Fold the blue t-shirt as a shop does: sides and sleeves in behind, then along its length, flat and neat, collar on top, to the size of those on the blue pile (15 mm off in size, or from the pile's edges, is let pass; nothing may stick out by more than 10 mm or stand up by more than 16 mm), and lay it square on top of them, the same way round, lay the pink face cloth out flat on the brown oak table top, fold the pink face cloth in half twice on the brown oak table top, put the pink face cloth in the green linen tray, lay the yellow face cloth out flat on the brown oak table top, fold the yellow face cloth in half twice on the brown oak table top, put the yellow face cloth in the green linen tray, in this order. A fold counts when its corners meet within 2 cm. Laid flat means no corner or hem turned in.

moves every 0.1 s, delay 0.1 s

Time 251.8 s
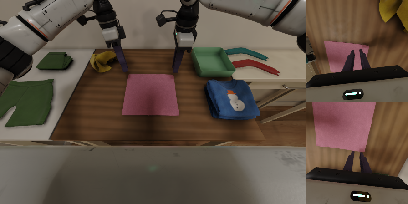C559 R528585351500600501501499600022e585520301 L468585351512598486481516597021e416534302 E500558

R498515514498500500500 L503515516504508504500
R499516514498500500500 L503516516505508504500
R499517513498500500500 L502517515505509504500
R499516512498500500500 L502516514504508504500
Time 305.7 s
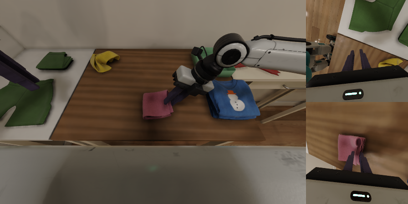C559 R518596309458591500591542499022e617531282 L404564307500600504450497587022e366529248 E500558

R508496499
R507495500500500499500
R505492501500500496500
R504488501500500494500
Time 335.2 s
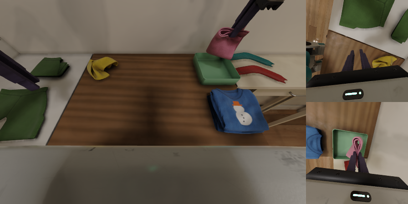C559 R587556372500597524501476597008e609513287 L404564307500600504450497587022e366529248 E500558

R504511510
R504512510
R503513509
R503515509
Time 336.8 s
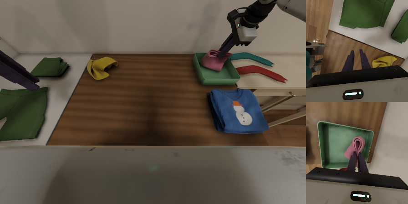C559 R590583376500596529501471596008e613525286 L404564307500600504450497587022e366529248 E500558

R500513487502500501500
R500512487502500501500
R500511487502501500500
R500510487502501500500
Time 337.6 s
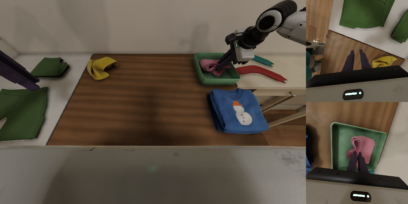C559 R590594364501593536501464593008e625530273 L404564307500600504450497587022e366529248 E500558

R500507488502500501500
R500506489502500501500
R500506490
R500504494
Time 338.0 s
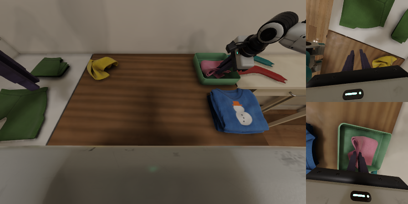C559 R590597359500592539501461592008e628532268 L404564307500600504450497587022e366529248 E500558

hold
hold
hold
R500499500501500499510
R500499499502500499514
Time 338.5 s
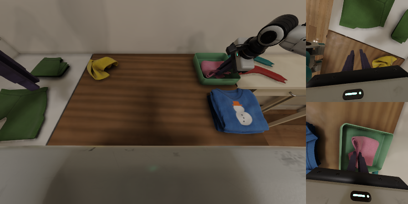C559 R590597358500592539501461592008e628532268 L404564307500600504450497587022e366529248 E500558

R500499498
R500499499
R500498499
R500498499501500500500
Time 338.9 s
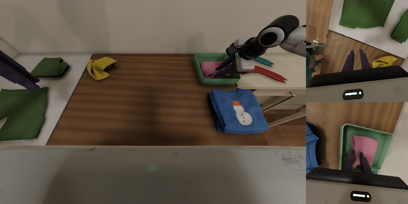C559 R590596358501592540500460592022e629532267 L404564307500600504450497587022e366529248 E500558

hold
R500499499
R500497497
R500494495
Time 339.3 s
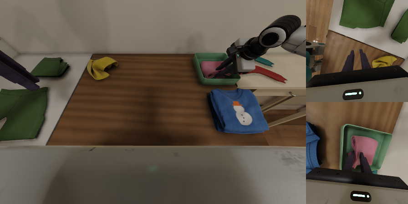C559 R590596357501591541500459591022e629532266 L404564307500600504450497587022e366529248 E500558

R500493494
R500493494
R500493495
R500493495
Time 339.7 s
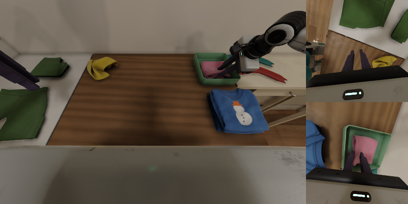C559 R590593355501591541500459591022e630531264 L404564307500600504450497587022e366529248 E500558

R500494494
R500493494499500500500
R500489495496500500500e498492503
R500485496492500500500
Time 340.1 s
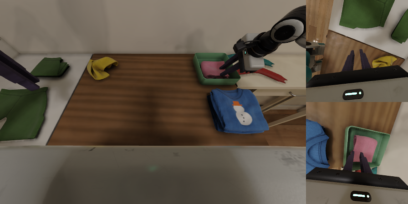C559 R590589352501592540500460592022e631530263 L404564307500600504450497587022e366529248 E500558

R499483497491500500500
R500483497491500500500
R500482496491500500500
R500483496491500500500
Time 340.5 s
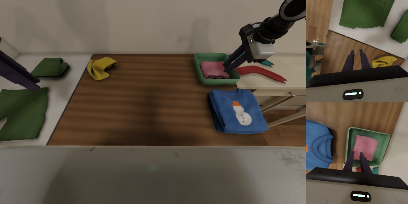C559 R590582351501596527500473596022e628527268 L404565307500600504450497587022e366529248 E500558

R500490498
hold
R500500500
hold
R500500499
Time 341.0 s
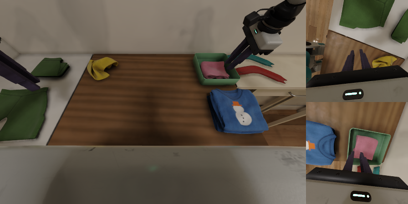C559 R590578350500598521500479598022e626525271 L404564307500600504450497587022e366529248 E500558

R499498494
R499496487
R498495483
R497496482
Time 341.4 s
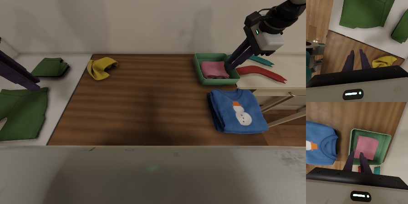C559 R589578347501598521500479598022e627525269 L404564307500600504450497587022e366529248 E500558

R496497481
R496498480
R496499480
R495500480
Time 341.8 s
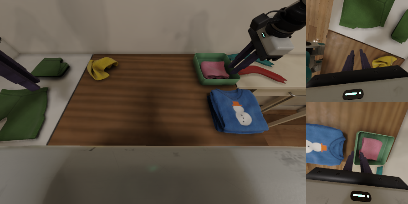C559 R588576337501598522500478598022e631525263 L404564307500600504450497587022e366529248 E500558

R494500480
R494500481
R494500484499500501500
R495500486
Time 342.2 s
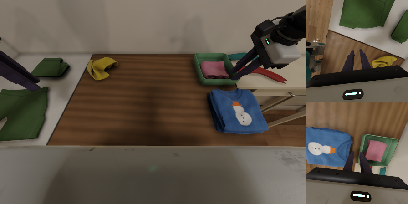C559 R585576329501598522501478598022e633526258 L404564307500600504450497587022e366529248 E500558

R497500491
hold
hold
hold
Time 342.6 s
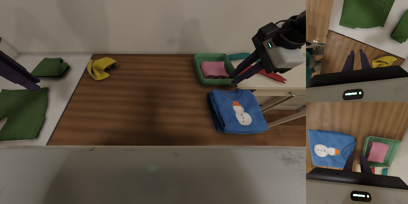C559 R584576326500598521501479598022e633526257 L404564307500600504450497587022e366529248 E500558

R500500505499505501500e497495505
R500500510498510502500
R499500512497512502500
R499501512497512502503
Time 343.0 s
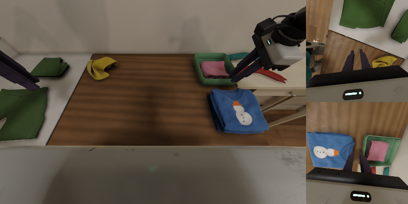C559 R584575328500598520508481598022e632524259 L404564307500600504450497587022e366529248 E500558

R499500513498512503500
R499500513498513503504
R498500514497514503500
R498500515497515503500
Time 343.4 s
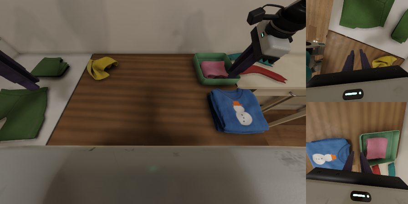C559 R584576334499599515528486595026e629523265 L404564307500600504450497587022e366529248 E500558

R498500515497515503500
R498500515497515503503
R498500515497516503500
R498500516497516503500
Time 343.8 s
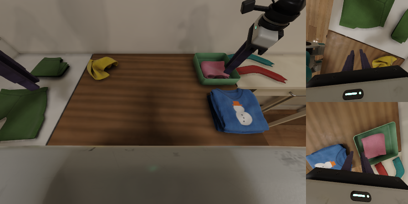C559 R582576341497599510552493585029e624523273 L404564307500600504450497587022e366529248 E500558

R498500516497516503500
R498500516497516503503
R498500516497517503500e489496512
R497501516497517504500
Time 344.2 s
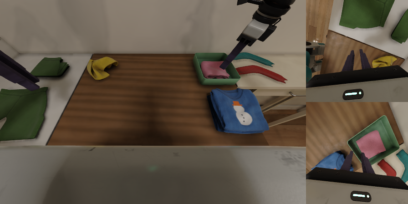C559 R582576348494600505572501569032e619522280 L404564307500600504450497587022e366529248 E500558

R497502517498516504500
R497504517497516503503
R496504517497516503500
R496505516497516503500
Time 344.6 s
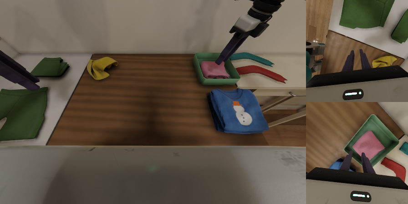C559 R580577355490599502586508551035e615522284 L404564307500600504450497587022e366529248 E500558

R496506515497516503500
R497507514498516503503
R497507511498515503500
R498507509497514503500
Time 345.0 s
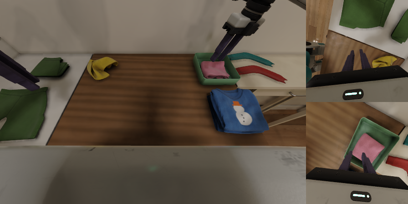C559 R579579361485599501595514528038e609523289 L404564307500600504450497587022e366529248 E500558

R498508508497514503500
R498510507498514503500
R499512505498511502500
R499512504499507501500e498503502
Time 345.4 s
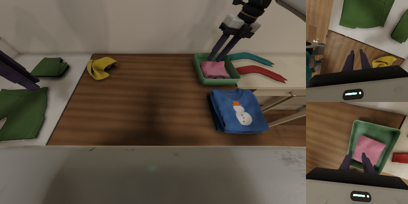C559 R578584365480598500598520504038e605526292 L404564307500600504450497587022e366529248 E500558

R498512504e498503502
R499511503e498504502
R500507501500500500500e499501501
hold
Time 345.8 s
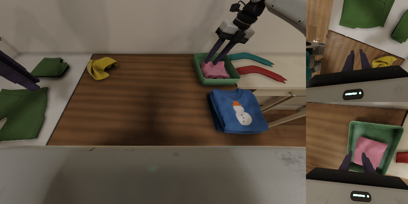C559 R577588367480598500598520499038e604527293 L404564307500600504450497587022e366529248 E500558

R500500500
hold
R500501500
R499505500500501500500
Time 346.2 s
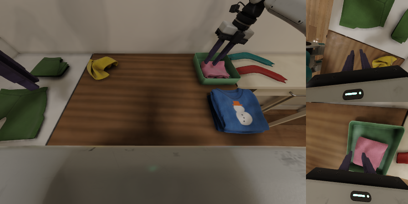C559 R577589367479598500598521499038e604527293 L404564307500600504450497587022e366529248 E500558

R497510501500503500500
R496513501500504500500
R496513500500503500500
R498511500
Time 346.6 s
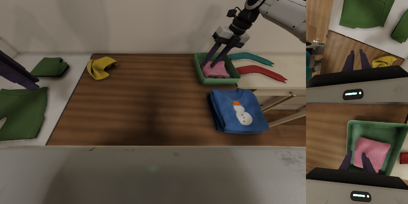C559 R576593367480598501598520495038e605529293 L404564307500600504450497587022e366529248 E500558

R499510500
R499509501
R500508501
R503506500500500498500
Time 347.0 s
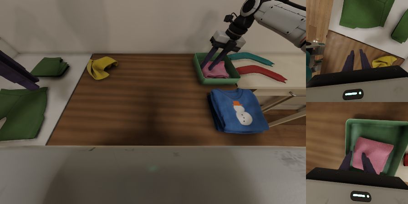C559 R575597367480598501598521494038e605531293 L404564307500600504450497587022e366529248 E500558

R505504500500500495500
R506504500500500494500
R506504500499501494500
R507503500499501493500
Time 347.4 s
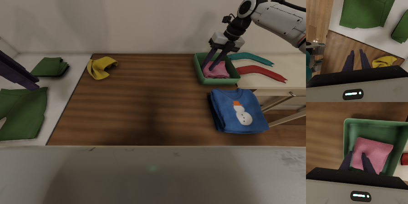C559 R577598367486599501599514494038e604531293 L404564307500600504450497587022e366529248 E500558

R506503500499500493500
R504504500499500493500
R502504500500500492500
R501504500500500490500
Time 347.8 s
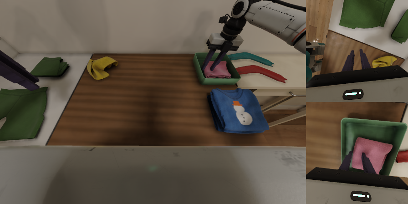C559 R579599367497600500600503494038e602530295 L404564307500600504450497587022e366529248 E500558

R501504499499500490500
R501504499499500491500
R501504500499500492500
R501503500499500495500
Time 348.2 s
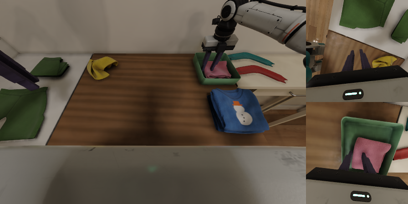C559 R579600367511599500599489494038e598529297 L404564307500600504450497587022e366529248 E500558

R501502500500500498500
hold
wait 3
R501503500
R501504500
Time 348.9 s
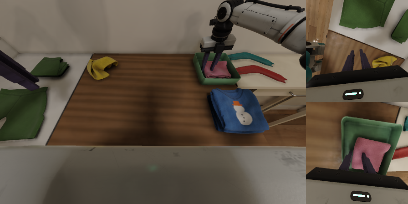C559 R579600367514599499599486494038e596528298 L404564307500600504450497587022e366529248 E500558

hold
hold
R501504499
hold
hold
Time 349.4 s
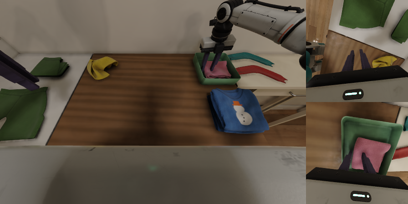C559 R579600367514599500599486494038e596529298 L404564307500600504450497587022e366529248 E500558

hold
R501504500499500499495
R502504500499500497500
R502505499499500497489
R503504499499500497500
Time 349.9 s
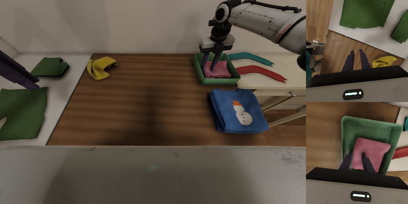C559 R579601367517599499598483494038e595529298 L404564307500600504450497587022e366529248 E500558

R502504500499500497490
R503504500499500497490
R503504499500500497495
R504504499500500496500
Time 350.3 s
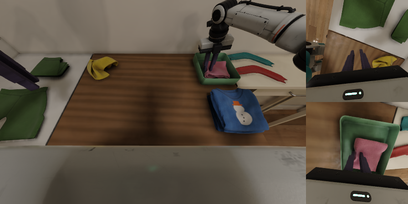C559 R580601367522598498597478494019e593528299 L404564307500600504450497587022e366529248 E500558

R504504499499500497493
R505504500
R504504500500500500494
R504504499500500500494
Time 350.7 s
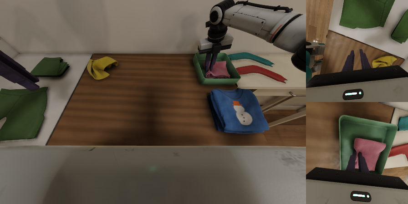C559 R581600367526597498596474494011e592528300 L404564307500600504450497587022e366529248 E500558

R504505499
hold
R502504499
R502505499
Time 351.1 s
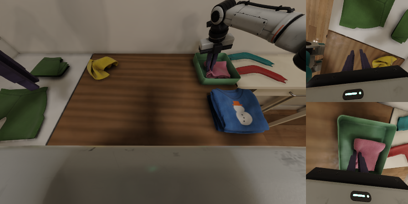C559 R582600367526597498596474494009e593528299 L404564307500600504450497587022e366529248 E500558

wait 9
R502505499
hold
hold
hold
hold
R502504499
R503501499
R504496499
R505493499
R505491499
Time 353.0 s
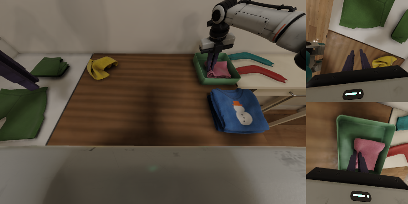C559 R583599367526597498596474494009e593528299 L404564307500600504450497587022e366529248 E500558

R504489500
R503490500
R501494500
R500498500
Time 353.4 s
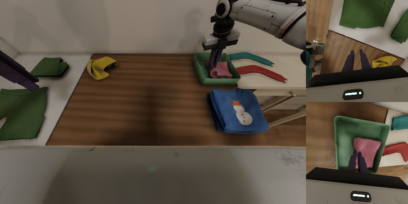C559 R585595367525597498597474494009e594526298 L404564307500600504450497587022e366529248 E500558

hold
hold
R504493500500500501500
R507487500500500502500
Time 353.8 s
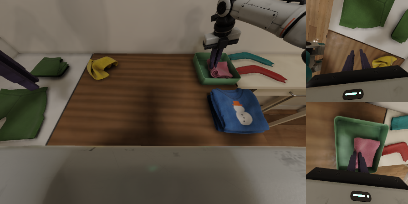C559 R585594367525597498597475495009e594526298 L404564307500600504450497587022e366529248 E500558

R509483500500500503500
R509482500500500502500
R508480500500500503500
R508479500500500503500
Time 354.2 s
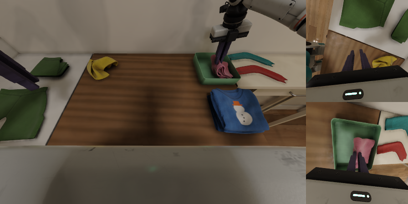C559 R589585367521598498598479494009e597522296 L404564307500600504450497587022e366529248 E500558

R508477500501500503500
R508476500501500503500e504487496
R507476500500500503500
R505477500500500504500
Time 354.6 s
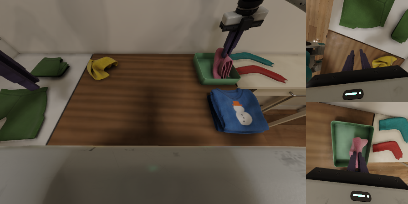C559 R592576367517599499598483494009e599519295 L404564307500600504450497587022e366529248 E500558

R502477500500500504500
R500477500500500503500
R498478501500500503500
R498479501500500503500
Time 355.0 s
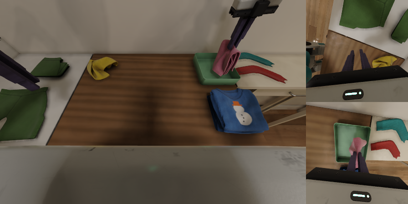C559 R593566367511599499599489494009e598515295 L404564307500600504450497587022e366529248 E500558

R497481501500500503500
R496484501501499502500
R497490501501495501500
R498495501500491500500
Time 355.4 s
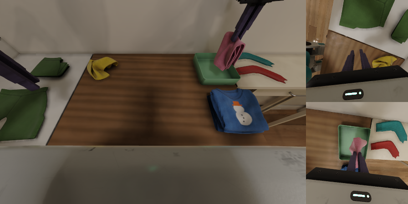C559 R591558367508600500600492497009e595511295 L404564307500600504450497587022e366529248 E500558

R499497502500488500500
R499497502501487500500
R499497501501486500500
R499497501500485500500
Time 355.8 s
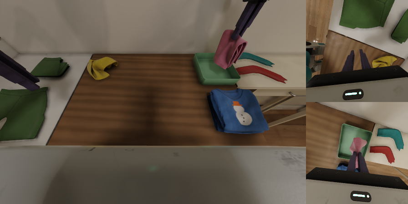C559 R591557368508600502599492514009e595511295 L404564307500600504450497587022e366529248 E500558

R499497502500485500500
R499497502500484499500e500496498
R499497502501484499500
R499498503501484499500
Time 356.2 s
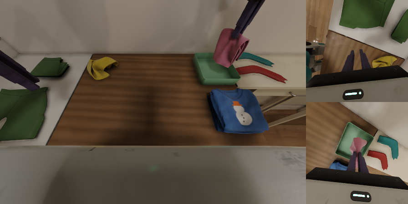C559 R590555369508600504593491536009e595510295 L404564307500600504450497587022e366529248 E500558

R500498503501483500500
R499498502500482500500
R499499502500483499500
R499499503501483499500
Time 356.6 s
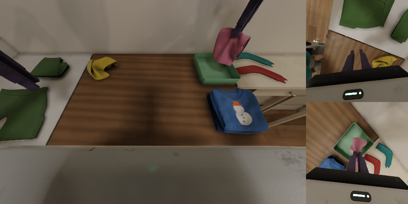C559 R590555370507600507580490559009e596509294 L404564307500600504450497587022e366529248 E500558

R500499503501483499500
R500500502501483499500
R499500503501482500500
R499500503500482500500
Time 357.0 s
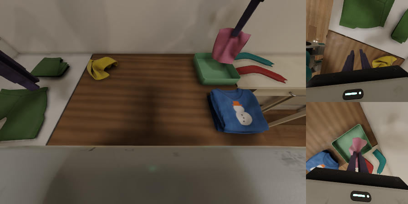C559 R590554371506599510562488578009e597510294 L404564307500600504450497587022e366529248 E500558

R499501502500483499500e501499499
R499501503501484499500
R500500503501484499500
R500500503501484500500
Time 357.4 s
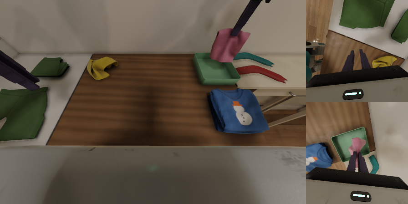C559 R589555372504599512540487591008e598510293 L404564307500600504450497587022e366529248 E500558

R500501503500485500500
R500501503500486499500
R499501503501486499500
R500501502501486499500
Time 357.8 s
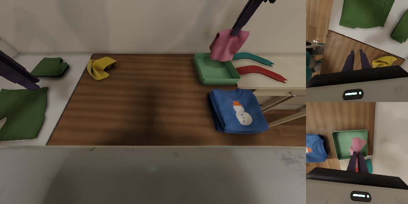C559 R589555374502599513519487597008e598511294 L404564307500600504450497587022e366529248 E500558

R501501502500487500500
R500501503500489500500
R499501502501493500500
hold
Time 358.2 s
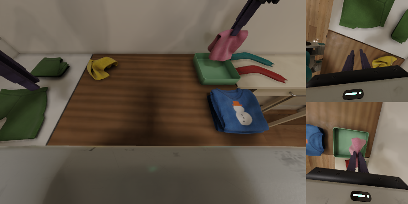C559 R589556375500599514501486599008e598511294 L404564307500600504450497587022e366529248 E500558

R500500500500500500500
R500500500
hold
hold
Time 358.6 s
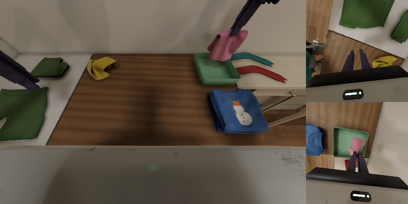C559 R589556375500599514501486599008e598511294 L404564307500600504450497587022e366529248 E500558

hold
hold
hold
R501500499
